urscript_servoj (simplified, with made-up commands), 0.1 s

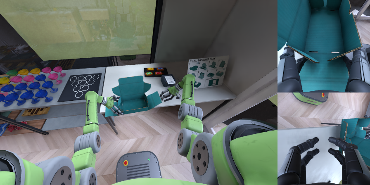R joints 27 24 37 29 87 -139 -61, 551 -287 812, -3 61 -79, -5 79 61, 25, tips 18 -21 147, 18 21 147, -18 21 147, -18 -21 146. L joints 10 -5 55 42 82 -116 36, 531 100 789, 6 -68 -73, -100 -7 -2, 126, tips 18 86 142, 18 -87 141, -18 -53 148, -18 66 146. Torso joints 660. Base. Head -7 52. Camera 103 -10 1501, 62 -7 -78, -12 -99 0
right: servoj([0.4670, 0.4200, 0.6488, 0.5120, 1.5227, -2.4247, -1.0689])
right: rq_move(203)
right: set_thumb([0.018, -0.021, 0.147])
right: set_index([0.018, 0.021, 0.147])
right: set_middle([-0.018, 0.021, 0.147])
right: set_ring([-0.018, -0.021, 0.146])
left: servoj([0.1663, -0.0884, 0.9560, 0.7395, 1.4264, -2.0283, 0.6229])
left: rq_move(0)
left: set_thumb([0.018, 0.086, 0.142])
left: set_index([0.018, -0.087, 0.141])
left: set_middle([-0.018, -0.053, 0.148])
left: set_ring([-0.018, 0.066, 0.146])
set_torso([0.660])
set_base([0.000, 0.000, 0.0000])
set_head([-0.1189, 0.9020])

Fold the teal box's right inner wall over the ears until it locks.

right: servoj([0.4676, 0.4466, 0.5992, 0.5127, 1.4970, -2.3934, -1.1060])
right: set_thumb([0.018, -0.021, 0.146])
left: servoj([0.1550, -0.0797, 0.9234, 0.7317, 1.3952, -1.9996, 0.6034])
left: set_thumb([0.020, 0.080, 0.145])
left: set_index([0.018, -0.083, 0.144])
left: set_middle([-0.018, -0.052, 0.149])
left: set_ring([-0.018, 0.061, 0.148])
set_torso([0.659])
set_base([0.000, 0.000, -0.0004])
set_head([-0.1173, 0.9015])
